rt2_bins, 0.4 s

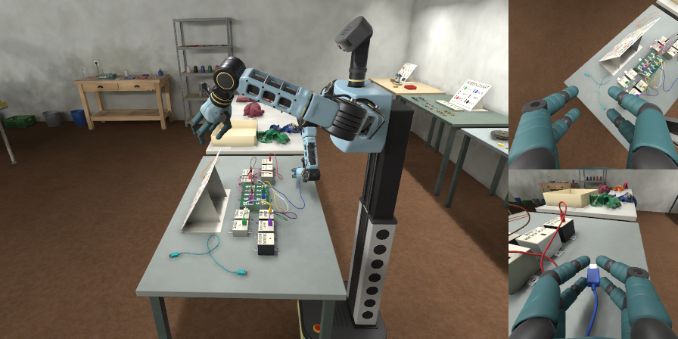R 218 -468 69, 29 -89 -35, -95 -31 0, 7, tips 19 -12 131, 19 11 131, -19 16 133, -19 -16 133. L 572 363 595, 39 -40 -83, -71 -71 0, 40, tips 19 28 131, 19 -28 131, -19 -28 131, -19 28 131. Base. Camera 390 1235 888, 5 -90 -43, -100 -4 -2

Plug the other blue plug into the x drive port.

0 128 128 129 128 128 128 244 128 128 128 128 128 128 128 124 126 128 131 126 128 128 128 128 128 128 165 128 128 128 128 128 128 128 128 128 128 128 128 128 128 128
